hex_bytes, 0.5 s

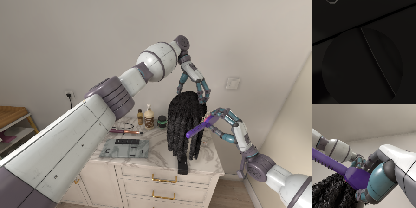R 270 362 509, -64 -2 77, 3 -100 0, 53, tips 21 20 153, 30 93 154, 6 94 154. L 177 288 619, -1 100 1, -70 -1 71, 119, tips 20 15 151, 30 -126 154, 5 -130 154. Base. Head 6 29. Camera 750, 0 48 88, 100 0 0

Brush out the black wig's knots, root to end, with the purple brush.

80E75E7DA72F8207DEAD78168017FF8008008008008008007FF8018128008008001928117FB7F58008008008017F4801800800800800800
